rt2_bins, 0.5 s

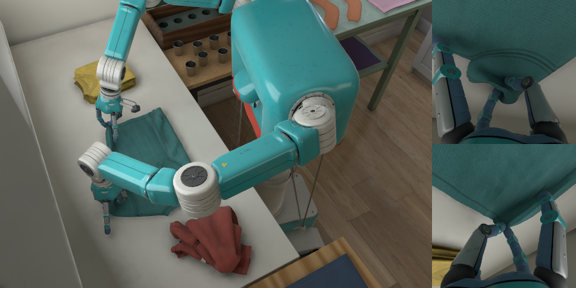R 561 -99 827, 24 5 -97, 94 21 25, 0, tips 0 -6 123, 76 0 122, 0 7 125, -75 0 122. L 577 180 793, 1 -1 -100, -98 21 -1, 9, tips 0 11 123, 97 0 108, 0 -12 123, -96 0 108. Base. Camera 430 799 1799, -15 -59 -79, -97 24 1

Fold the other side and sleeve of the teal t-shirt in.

0 128 128 128 128 128 128 255 128 128 128 128 128 128 128 128 128 128 128 128 126 128 128 128 128 128 255 128 125 127 128 128 128 128 134 128 128 128 128 128 128 128
